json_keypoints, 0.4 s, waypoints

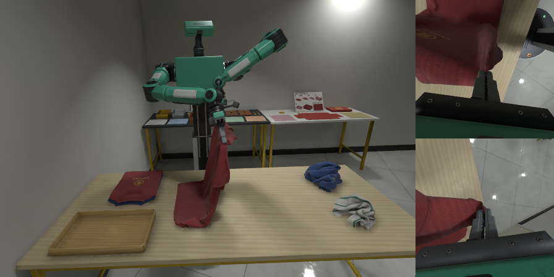R 775 102 448, 49 19 -85, 87 -5 49, 3. L 404 108 451, 9 -3 -100, -100 0 -9, 2. Base. Camera 1681 17 797, -94 1 -35, 3 100 -3
{"right": {"points": [716.3, 80.0, 550.4, 764.5, 103.1, 442.4, 785.0, 101.9, 453.8]}, "left": {"points": [392.3, 111.0, 570.1, 392.5, 107.9, 449.6, 414.8, 108.0, 451.7]}, "base": [0.0, 0.0, 0.000]}

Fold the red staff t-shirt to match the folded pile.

{"right": {"points": [716.8, 126.0, 506.4, 765.9, 152.8, 399.8, 784.4, 151.6, 410.1]}, "left": {"points": [391.2, 156.3, 526.3, 393.0, 157.0, 405.9, 412.9, 157.2, 407.9]}, "base": [0.2, 0.0, 0.000]}
